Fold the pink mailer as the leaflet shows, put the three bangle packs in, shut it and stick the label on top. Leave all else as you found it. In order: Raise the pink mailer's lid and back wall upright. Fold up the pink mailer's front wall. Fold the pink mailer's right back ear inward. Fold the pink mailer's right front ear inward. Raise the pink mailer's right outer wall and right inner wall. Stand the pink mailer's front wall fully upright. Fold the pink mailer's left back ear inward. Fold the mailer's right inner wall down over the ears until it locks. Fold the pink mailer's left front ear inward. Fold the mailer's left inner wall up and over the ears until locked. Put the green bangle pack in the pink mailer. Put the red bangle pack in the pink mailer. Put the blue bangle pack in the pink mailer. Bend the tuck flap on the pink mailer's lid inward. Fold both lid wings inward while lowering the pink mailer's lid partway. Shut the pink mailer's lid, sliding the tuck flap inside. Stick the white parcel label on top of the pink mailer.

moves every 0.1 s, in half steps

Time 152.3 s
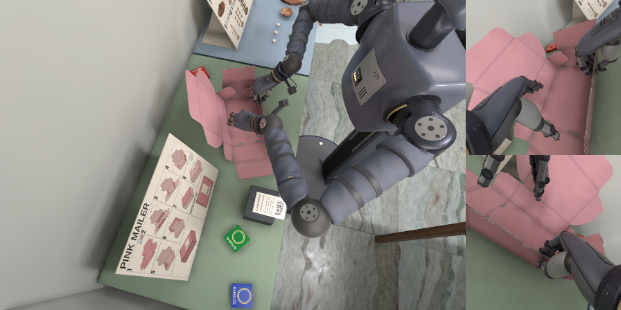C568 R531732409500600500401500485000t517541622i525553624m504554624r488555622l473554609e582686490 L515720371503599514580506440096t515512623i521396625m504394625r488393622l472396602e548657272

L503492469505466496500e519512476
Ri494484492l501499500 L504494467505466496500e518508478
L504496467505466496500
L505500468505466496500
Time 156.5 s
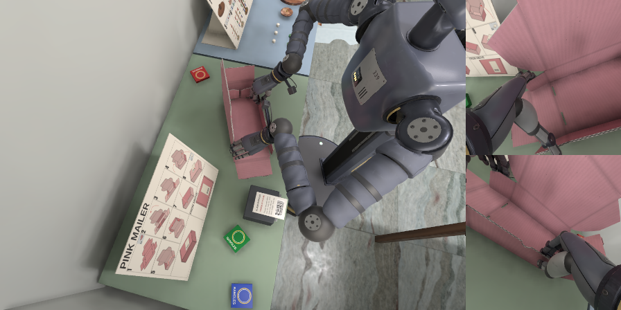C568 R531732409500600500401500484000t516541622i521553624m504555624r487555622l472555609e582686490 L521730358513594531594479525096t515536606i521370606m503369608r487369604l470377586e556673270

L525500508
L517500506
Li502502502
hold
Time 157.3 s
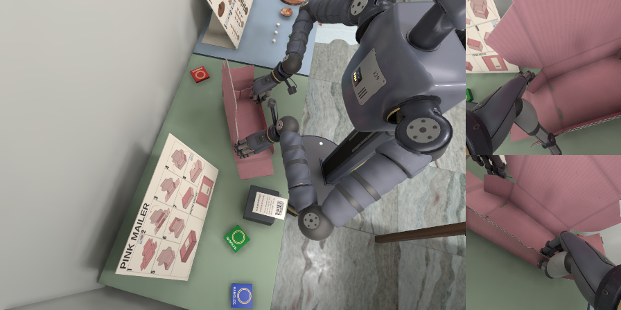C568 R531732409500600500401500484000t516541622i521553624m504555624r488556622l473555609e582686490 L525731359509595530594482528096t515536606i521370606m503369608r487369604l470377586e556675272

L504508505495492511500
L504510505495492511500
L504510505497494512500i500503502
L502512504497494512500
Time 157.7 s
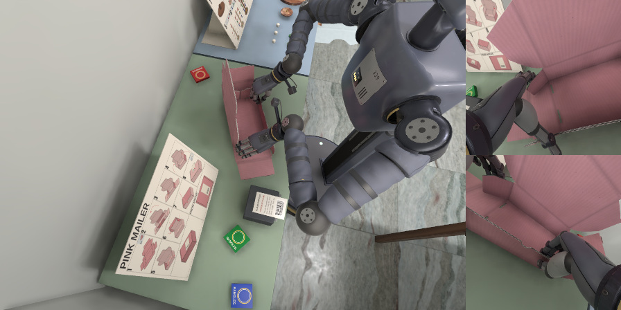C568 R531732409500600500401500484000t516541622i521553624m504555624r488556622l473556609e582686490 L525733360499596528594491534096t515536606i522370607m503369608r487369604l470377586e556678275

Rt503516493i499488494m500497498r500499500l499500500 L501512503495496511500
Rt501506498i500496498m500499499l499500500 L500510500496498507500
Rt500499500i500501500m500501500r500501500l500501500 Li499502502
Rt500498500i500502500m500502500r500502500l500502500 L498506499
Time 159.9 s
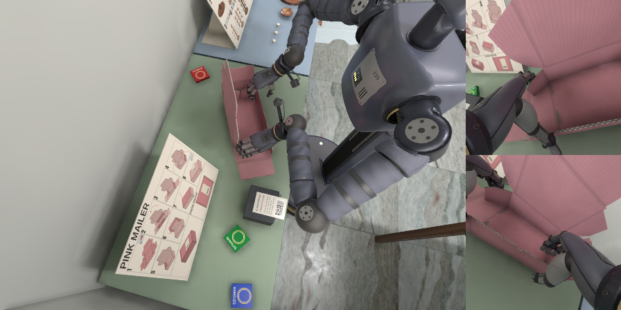C568 R531723410499600500402499480052t515514624i522580626m504580625r488581622l473583609e581682493 L525734360494596526593496535096t515537606i521370607m503369608r487369604l469377585e556680276

R496458519496468502500
R494458525495464504500
R496460530493464503500
R493466535493464503500 Li501502501
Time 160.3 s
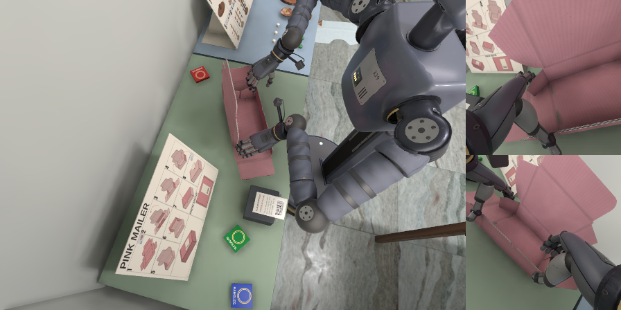C568 R530714415498600496411496455052t515514624i522580626m504580625r488581622l473583609e585665503 L525734360494596526593496535096t515537606i521370607m503369608r487369604l469377585e556680276

R487470537493464503500
R483474539493464503500
R480478541493464503500
R477482542493464503500 Li500501501
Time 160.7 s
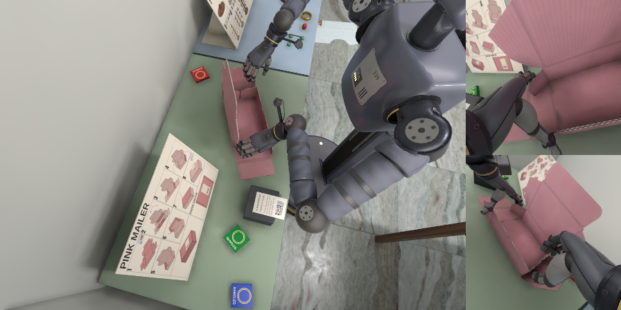C568 R526708423497599491427491433052t515514624i522580626m504580625r488581622l473583609e592650509 L525734360494596526593496536096t515537606i522371607m503369608r487369604l469377585e556680276

R475484541493464503500
R472488542495464504500 Lt500499500
R471492541495464504500
R468496537493464503500 Li499502501
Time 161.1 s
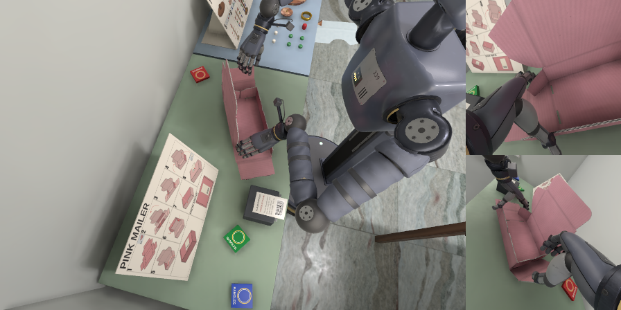C568 R520705433497599486447486416052t515514624i522580626m504580625r488581622l473583609e593647509 L525734360494596526593496536096t515537605i522370607m503369608r487369604l469377585e556680276

R468500534493464503500 Lt500499501
R465504535495464504500
R463506534495462504500 Lt500498502
R461506533495462504500
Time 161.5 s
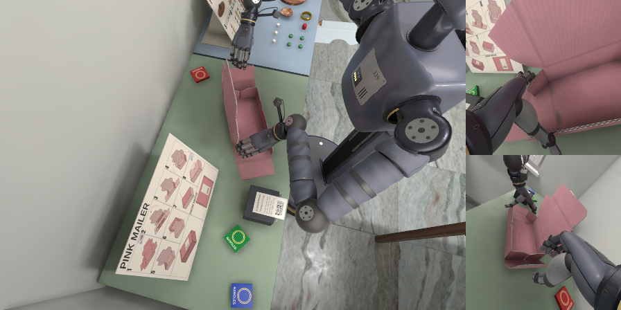C568 R513705440499598481473481406052t515514624i522580626m504580625r488581622l473583609e587654507 L525734360494596526593496536096t515537606i521370607m503369608r487369604l469376585e556680276

R461506533495464504500e451532477
R462506531495464504500
R463506534495464504500 Li500501501
R463508534495464504500
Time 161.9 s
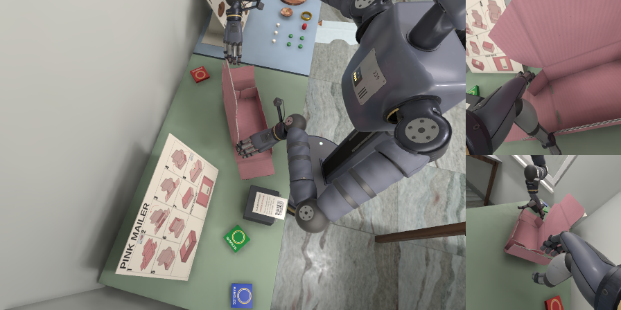C568 R506706446502597477497477403052t515514624i522580626m504580625r488581622l473583609e575661500 L525734360494596526593496536096t515536606i521371607m503369608r487369604l469376585e556680276

R465506530496468502500
R477504519499480502500
hold
hold
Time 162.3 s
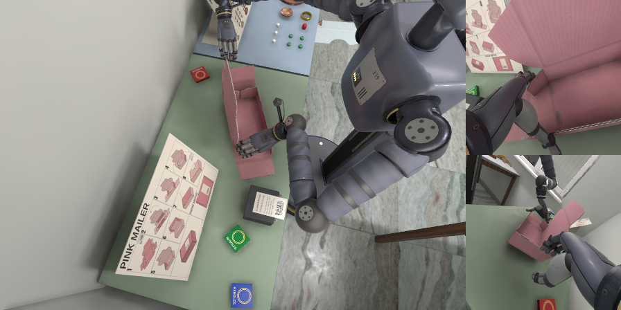C568 R499707451504597474516474405052t515514624i522580626m504580625r488581622l473583609e567664495 L525734360494596526593496536096t515536606i521370607m503369608r487369604l469376585e556680276

hold
Lt501499501
hold
R502500501 Li501502502
R504498500
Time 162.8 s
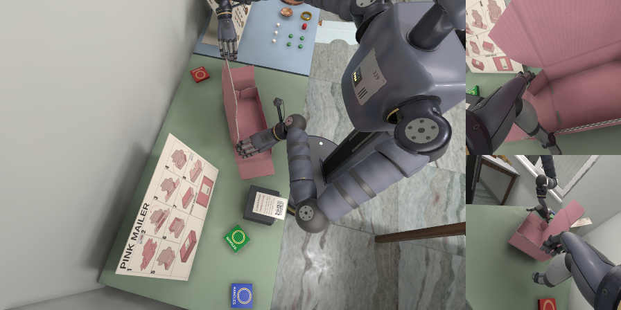C568 R500707451504597475516474405052t515514624i522580626m504580625r488581622l473583609e567664495 L525734360494596526593496536096t515536606i521370607m503369608r487369604l469376585e556680276

hold
hold
R499506502
R496530507500498500500
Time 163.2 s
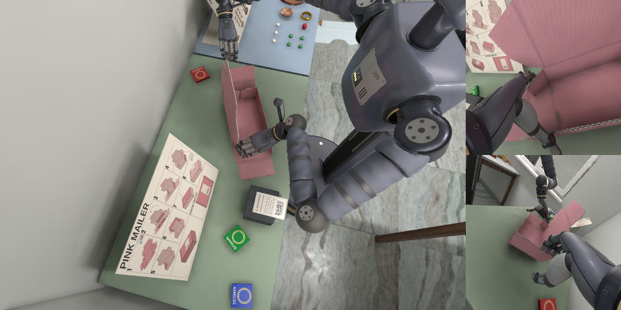C568 R500706451504597475516475405052t515514624i522580626m504580625r488581622l473583609e568664495 L525734360494596526593496536096t515536606i521370607m503369608r487369604l469376585e556680276

R492554509 Lt500499501i500502501
R496562500496498500500
R499554486491498499500
R503534472485500498500
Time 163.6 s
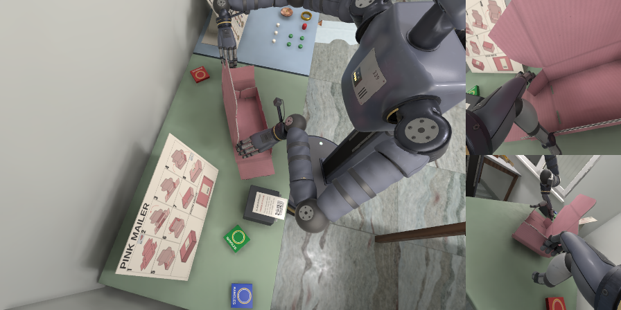C568 R500719451505596472517471406052t515514624i522580626m504580625r488581622l473583609e566669492 L525734360494596526593496536096t515536606i521370607m503369608r487369604l469376585e556680276

R505516461479500496500 Li500502501
R507508453474500496500
R509506447471500494500
R512506437469500493500m500504500e499528483 L500504500499500502500
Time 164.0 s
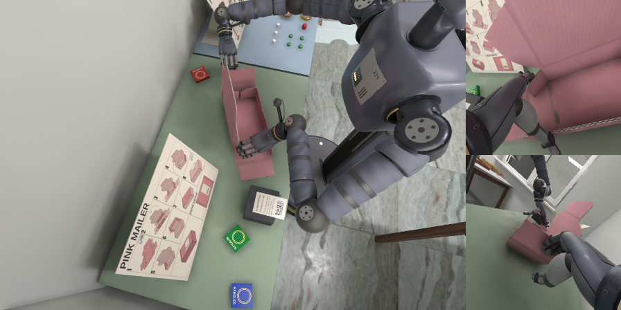C568 R501721441508588454515453413049t515514624i522580626m504574625r488580622l473583609e566675488 L525734360494596526593496536096t514536606i519370606m503369608r487369604l469376585e556680276

R513506428473498495500m500507501e500528481 L499504502t502499500
R512506430480498498500m500508501e501526482 Lt501500500i503502502
R511506436487500499500m499508501e504522486 Li504502502
R507506457m499510501
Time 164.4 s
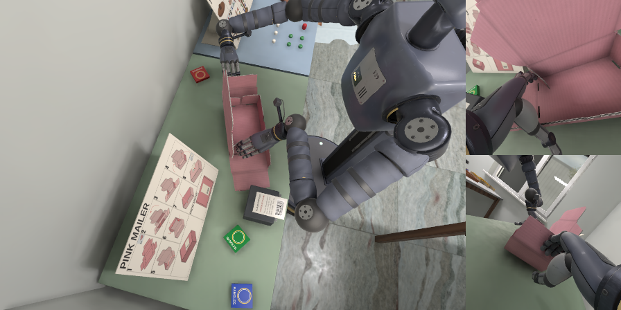C568 R503721429510579439513438422048t515514624i522580626m504573624r488579622l473583609e567680485 L525734361493597525593497536096t515536607i520372608m503369608r487369604l469376585e556681277

R506510466m499512502 L499500495t500501499i503500500
Rm500508501 Li502499500
R500500496503498499500
R502500501m501503500 Lt499500500i501498499
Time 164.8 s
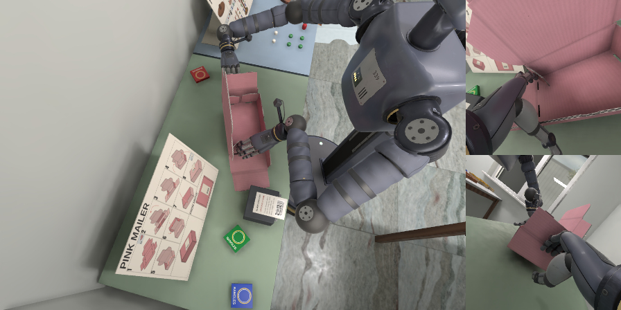C568 R504722425511579439514438423054t515514624i522580626m503584626r488581622l473583609e566681484 L525734360493597525593497536096t516537606i522372608m503369608r487369604l469376585e556680276

R502500501m501501500 L499502502
Li500498499
Rm500499500 Li500498499
R500500507502500501500
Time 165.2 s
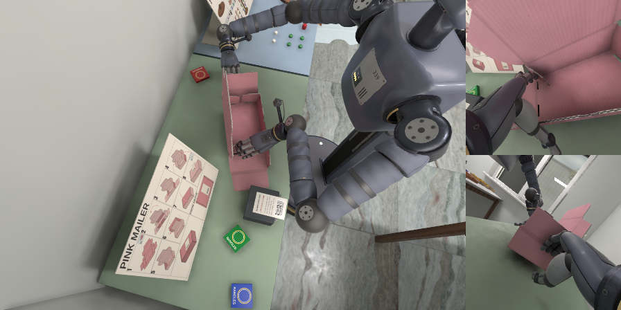C568 R504722425511579440514439422053t515513624i522580626m504583626r488581622l473583609e566681484 L525734360493597525593497536096t515537606i522371608m503369608r487369604l469376585e556680276

R498500520506500501500m500499500
R496500526509500501500 Li500499498
R496500526509500501500m500499500
R496498526508500502500
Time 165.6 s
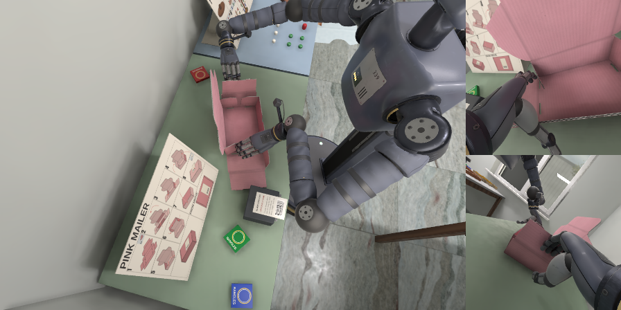C568 R504722430510582444514443419052t515514624i522580626m504582626r488581622l473583609e566680486 L525735360493597525593497536096t515537606i521369606m503369608r487369604l469376585e556680277

R494498525508500502500m500499500
R494498525509500501500 Li500501501
R496498526511500502500
R496496526511500502500
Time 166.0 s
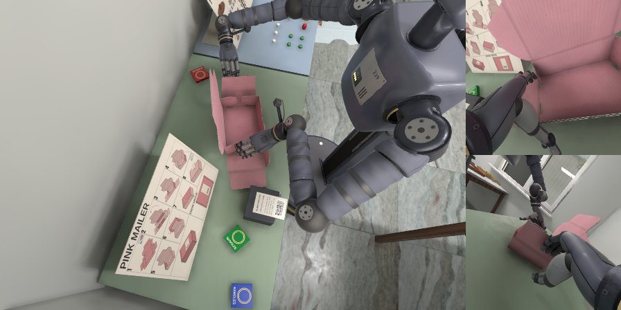C568 R502722435509585448515448416052t515514624i522580626m504581626r488581622l473583609e566677487 L525735360493597525593497536096t515537606i521369606m503369608r487369604l469376584e556681277

R496494526511500502500 Li500501501
R495486532515500502500 L505490491i500501501
R495472539521500504500 L510478480
R494458536523500505500 L509470473
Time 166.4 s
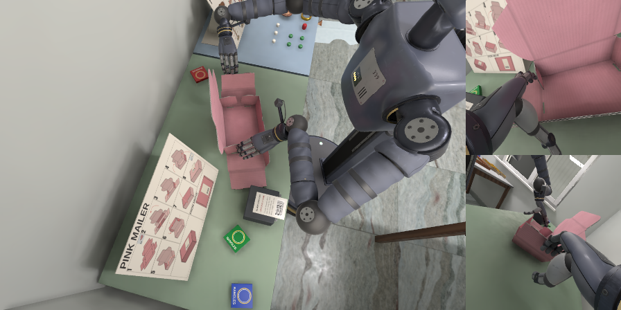C568 R501719443507591460516459410052t515514624i522580626m504581626r488581622l473583609e566673490 L526732358493597525593497536096t515537606i521370607m503369608r487369604l469376584e557679274

R495452527521500504500e503460523 L508468472e503476472
R497446517517500503500 L505468473e503474472
R498442511515500502500 L501470471e508476472
R500458504511500502500 L500468472e508476472
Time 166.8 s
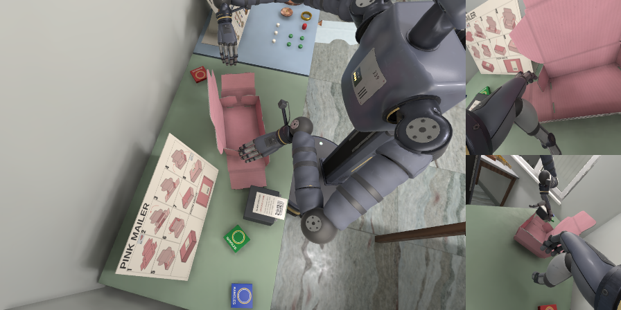C568 R500707448505596473517473405052t515514624i522580626m504581626r488581622l473583609e567665494 L527725352493597525593497536096t515537606i521371607m503369608r487369604l469376584e559674268

L500468472
L500478481
L498492492
R500500500
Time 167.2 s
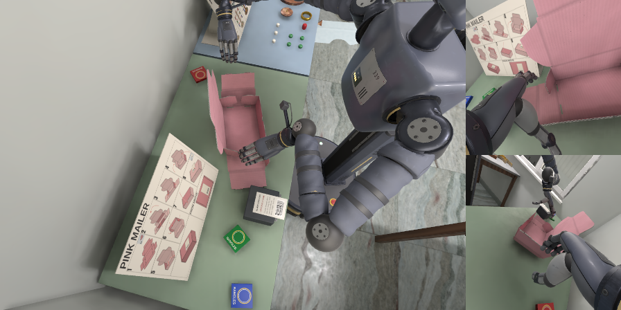C568 R500705448504597475517474405052t515514624i522580626m504581626r488581622l473583609e567664495 L527721348493597525593497536096t515537606i521371607m503369608r487369604l469376584e560671264

hold
L502500501
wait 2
R502498501
hold
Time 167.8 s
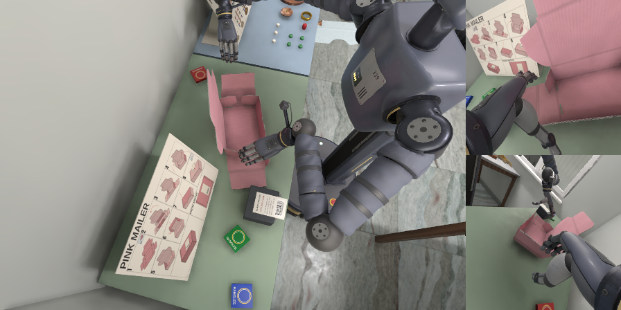C568 R500705448504597475517474405052t515514624i522580626m504581626r488581622l473583609e567664495 L527721348493597525593497536096t515537606i521371607m503369608r487369604l469376584e560671264

hold
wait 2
Lt501497503i500504504m501502502r500501501l500499499
Lt502490509i500511510m500508507r500505505l500501501
Lt501483513i500517513m500515512r500511510l501506507
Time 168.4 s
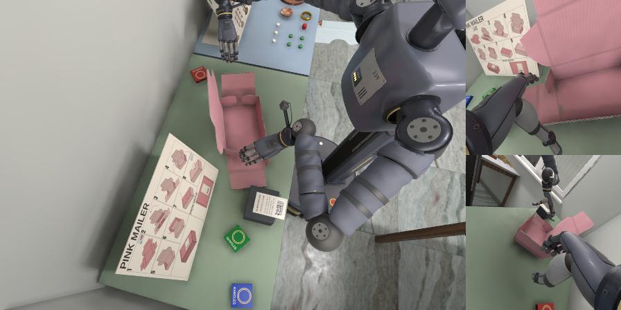C568 R500705448504597475517474405052t515514624i522580626m504581626r488581622l473583609e567664495 L527721348493597525593497536096t516533610i521375612m504372611r487371606l469376584e560671264

Lt499481513i500518512m500517513r500519514l502514514
Lt500486508i500511506m500511508r500515510l502517515
Lt501492504i500508504m500511506
Lt500496502m500507503r500507503l501507505
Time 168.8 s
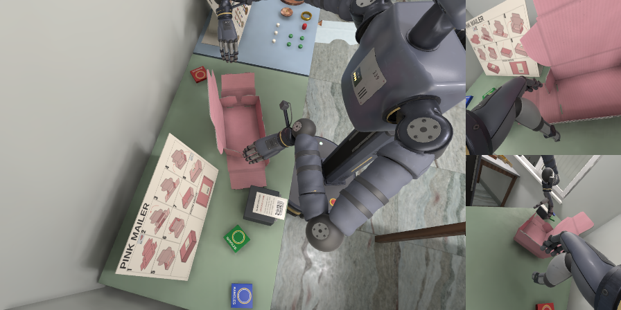C568 R500705448504597475517474405052t515514624i522580626m504581626r488581622l473583609e567664495 L527721348493597525593497536096t516513623i521393624m504391625r488389619l471394601e560671264

Li500502501
L499494506t499500500
L497474528r500501501
L495462544499504502500
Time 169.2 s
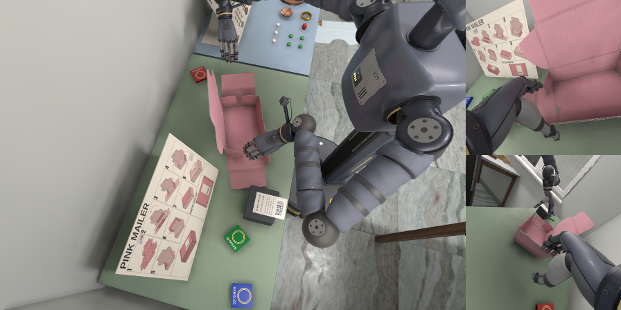C568 R500705448504597475517474405052t515514624i522580626m504581626r488581622l473583609e567664495 L527717352493596525593497536096t515512623i521394624m504394625r488393622l472396602e558671267

L491476539496518502500
L484494526496530502500
L484500518496534502500e495476490
L483500516497536505500e495474490
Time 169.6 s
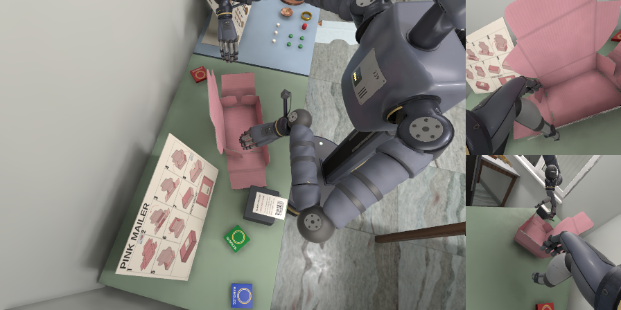C568 R500705448504597475517474405052t515514624i522580626m504581626r488581622l473583609e567663495 L523715358496597523599500514096t515513623i521394624m504394625r488393622l472396602e554668269

L484500518497536505500
L485500521495534504500
L483500520495534504500
L483502520496536502500
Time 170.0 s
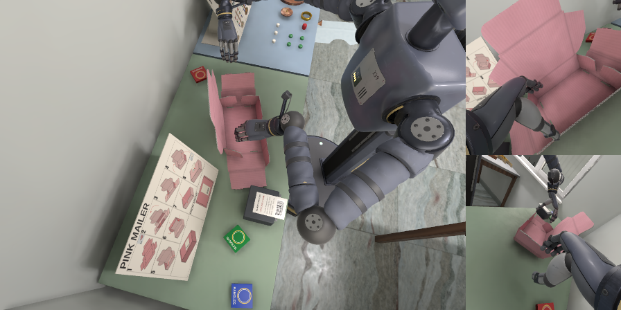C568 R500705448504597475517474405052t515514624i522580626m504581626r488581622l473583609e567664495 L520716362499598520599503487096t515513623i521394624m504394625r488393622l472396602e553664268

L484500518496536502500
L486500519497534505500e490474501
L485500521497534505500e488474504
L483502520495534504500
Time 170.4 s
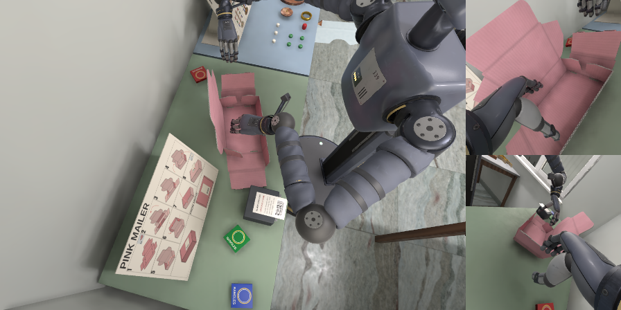C568 R500705448504597475517474405052t515514624i522580626m504581626r488581622l473583609e567664495 L517716366501598517593505464096t515513623i521394624m504394625r488393622l472396602e551659268

L483502520496534502500
L484504518496536502500
L487508518495536504500
L487510518495534504500
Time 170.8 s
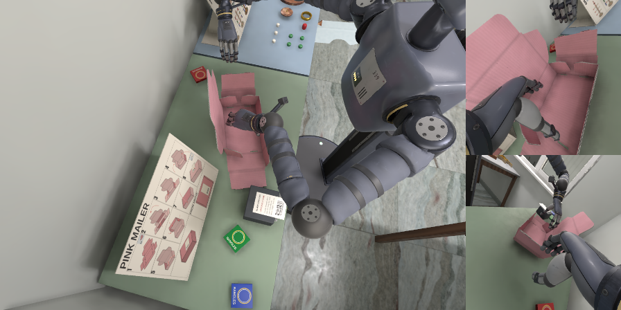C568 R500705448504597475517474405052t515514624i522580626m504581626r488581622l473583609e567664495 L513717370503599513580505440096t515513623i521394624m504394625r488393622l472396602e548655271

L487512518495534504500
L488514516496536502500
L491518511498536503500e483472520
L493522508497534505500
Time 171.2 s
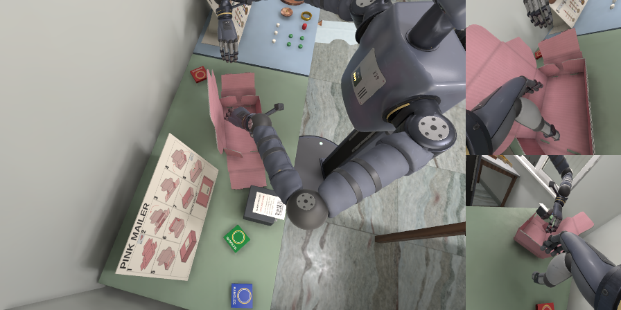C568 R500705448504597475517474405052t515514624i522580626m504581626r488581622l473583609e567664495 L510721373504600508558505419096t515513623i521394624m504394625r488393622l472396602e544649275

L496522507495534504500
L497522505495536504500
R500500500 L498524503495536504500
L499526502495534504500
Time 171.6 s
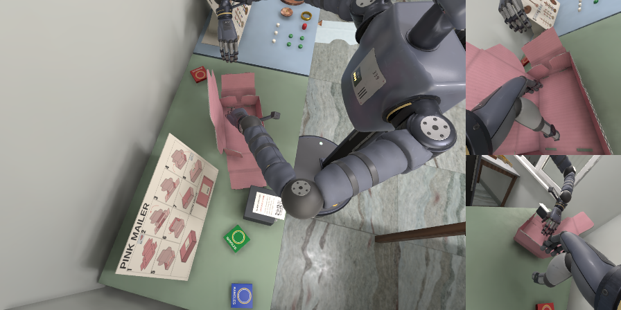C568 R500705448504597475517474405052t515514624i522580626m504581626r488581622l473583609e567664495 L510726374502600504534503406096t515513623i521394624m504394625r488393622l472396602e540646281

L500524500495534504500
L502524501496534502500
L502524501498530503500
L502526501498522503500e499524513
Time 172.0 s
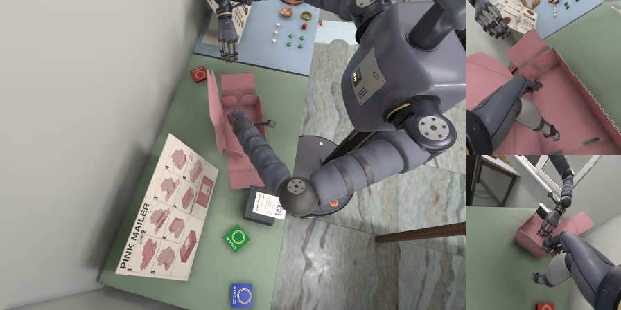C568 R500705448504597475517474405052t515514624i522580626m504581626r488581622l473583609e567664495 L510731374501600501514501401096t515513623i521394624m504394625r488393622l472396602e540651284

L500524500
R502510497498502499500 L501524498
R503536483496510500500 L501526498500500500500
R504558474489516498500 L500526500
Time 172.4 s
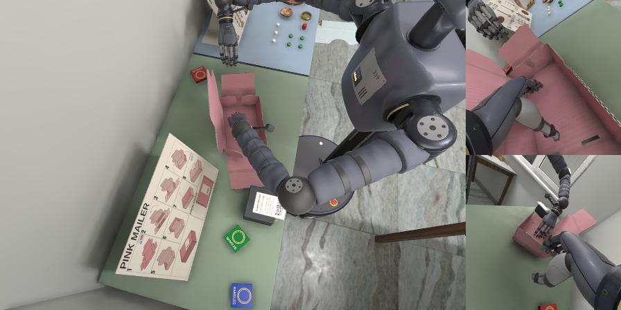C568 R501710446503596472512472405052t515514624i522580626m504581626r488581622l473583609e568665495 L510738374500600500509500400096t515513623i521394624m504394625r488393622l472396602e540655285

R504570474479512496500 L500524500
R502564480475504499500 L500526500
R502536489 L500528500
R499510497 L500528500
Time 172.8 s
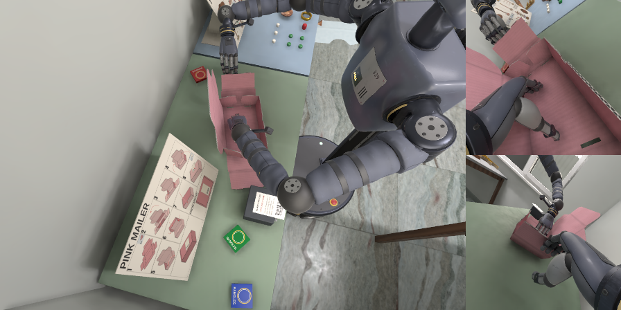C568 R501721442504592460508460409052t515514624i522580626m504581626r488581622l473583609e570673492 L509742375500600502509502400096t515513623i521394624m505395625r488393622l472396602e541659286

R500500500500500500500 L502536497
L502542497m499498501e499516513
Lm499497501
Lt501497501m499496502
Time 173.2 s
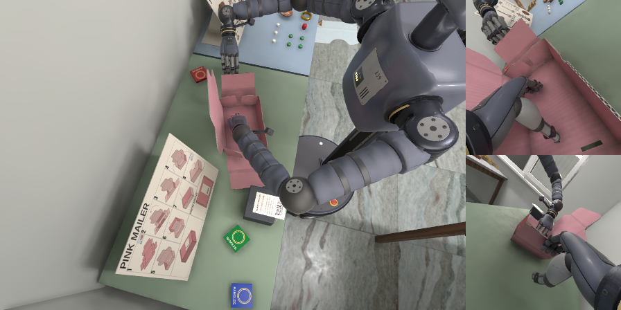C568 R502720442503592460509460409052t515514624i522580626m504581626r488581622l473583609e570673492 L509742375498600503509504401096t515515622i521394624m505397624r488393622l472396602e541660287

L502540492t500496501m498495502
Lt500495502
Lt500494502m497494502
Lt500493502m497493502
R490504501 Lm497492502
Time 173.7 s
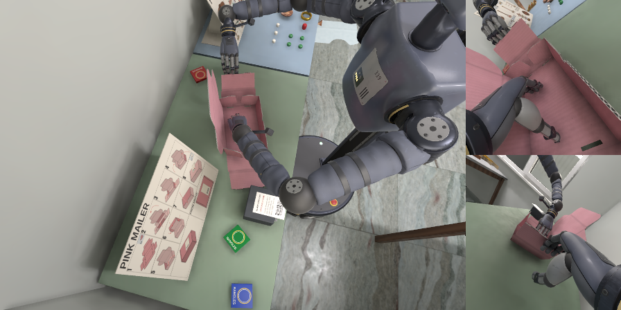C568 R502720442503592460509460409052t515514624i522580626m504581626r488581622l473583609e570673492 L509742375498600504509504401096t515515622i521394624m505397624r488393622l472396602e541660286

R487506502 Lt500492502m497491502
R489506503 Lt500492503m496491502
R491506504 Lm496491502
Lt500492502m496490501
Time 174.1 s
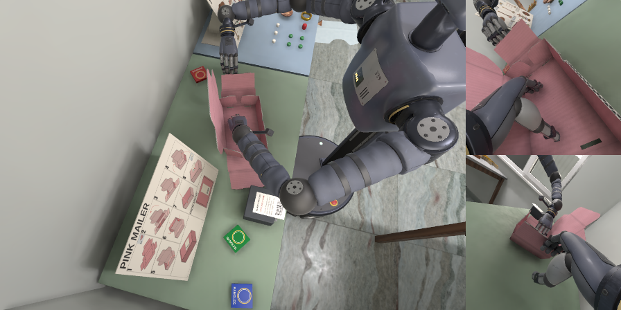C568 R501720442503592460509460409052t515514624i522580626m504581626r488581622l473583609e569673491 L509742375498600504509504401096t515514623i521394624m505396626r488393622l472396602e541660286

Lt500492502
R493504500 Lm495490500
R495506485497500498500 Lm495489500
R497506463492500498500 Lt500492502
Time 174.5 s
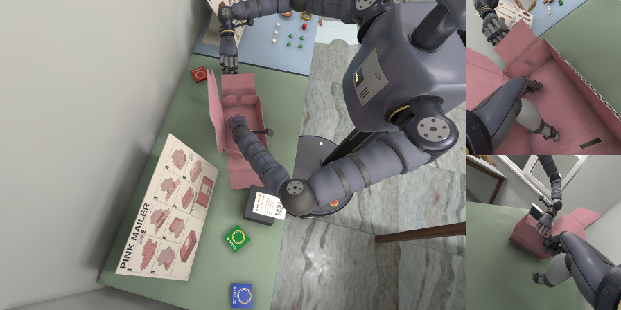C568 R501720440504591459508459409052t515514624i522580626m504581626r488581622l473583609e569674491 L509742375498600504509504401096t515513622i521394624m505396626r488393622l472396602e541660286

R497500451489500498500e500508496 Lm495489499
R497492451487500499500e500506496 Lt500492502
R497492454487500499500 Lt501491502m497494499
R498496452487500499500 Lt500491502m498498500
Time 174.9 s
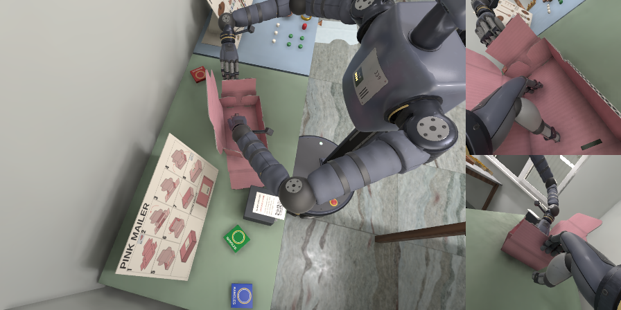C568 R502719429504587451508451413052t515514624i522580626m504581626r488581622l473583609e569676490 L509742375498600503509503400096t515515622i521394624m502385624r488393622l472396602e541659287

R500502451485500498500 Lt500491502
R497506451483500497500 Lt499492502m499503502
R497516454483500497500 Lt499493501m500505502
R498526457482500499500m500500499 Lm501507502
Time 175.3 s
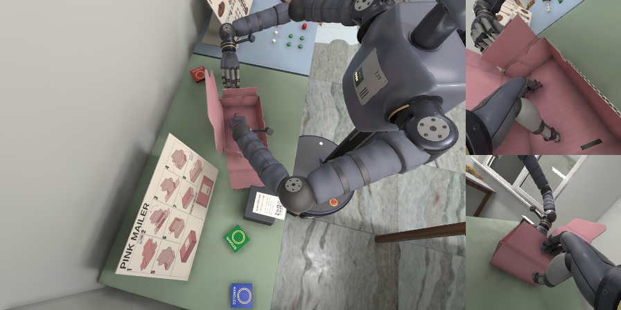C568 R503719418505581441507441419052t515514624i522580626m504581626r488581622l473583609e568681486 L509743375498600502509502400096t515515622i521394624m501384624r488393622l472396602e540659287

R497534458487500499500i499501500 Lm501509503
R496538460494500499500 Lt499492502i500501500m501512503
R496528472e496510488 Lm502514504
Rm500500501 Lm502515504
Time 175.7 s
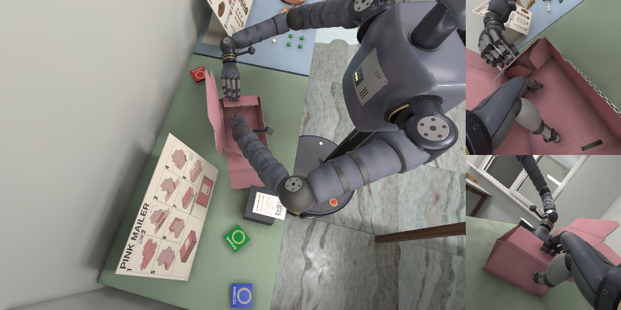C568 R504725410506577436507436424052t515514624i521580626m504580624r488581622l473583609e567686481 L509743375498600502510502400096t515516621i521396625m502385623r488393622l472396602e540659287

Lm502516504
Lm502517504
Rm500501501 Lt498491502i500498499m503519504
Li500497499m503520504
Rm500502501 Li500496499m503521504
